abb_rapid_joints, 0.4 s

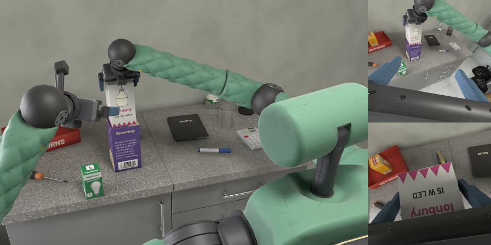R joints 92 -2 -70 74 -130 96 65, 902 268 337, 61 1 -80, 3 -100 1, 110. L joints 22 72 37 141 -78 82 22, 458 393 487, 76 -47 -45, -54 -84 -2, 110. Torso joints 637. Camera -444 445 946, 83 -26 -50, -30 -95 0
T_ROB_R: MoveAbsJ [91.9,-1.9,-70.4,73.7,-130.0,95.6,65.5], vmax, fine, tool0;
T_ROB_R: g_MoveTo 110.0;
T_ROB_L: MoveAbsJ [22.1,72.3,37.4,140.6,-78.2,82.0,22.1], vmax, fine, tool0;
T_ROB_L: g_MoveTo 110.0;
Set_torso [637.5];

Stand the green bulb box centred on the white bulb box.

T_ROB_R: MoveAbsJ [94.4,-1.2,-68.4,79.6,-127.4,101.4,68.8], vmax, fine, tool0;
